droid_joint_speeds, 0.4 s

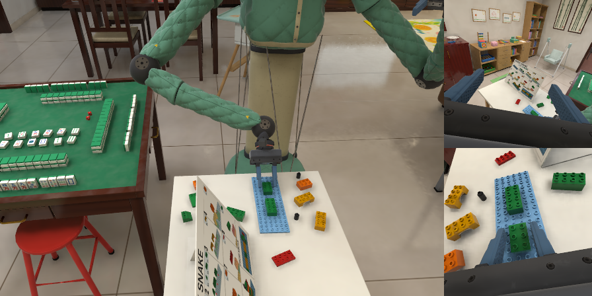R joints 52 36 -94 107 -2 -65 -91, 729 -52 30, 77 11 -63, 13 -99 0, 41. L joints 18 43 15 134 -106 63 -8, 658 346 603, 78 -61 -15, -63 -77 -11, 110. Torso joints 798. Camera 1581 -134 852, -78 -7 -62, -9 100 0

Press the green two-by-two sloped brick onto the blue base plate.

[0.17, 0.28, -0.08, 0.07, -0.04, 0.69, -0.27, 0.62, 0.00, 0.00, 0.00, 0.00, 0.00, 0.00, 0.00, 0.00, 0.000]
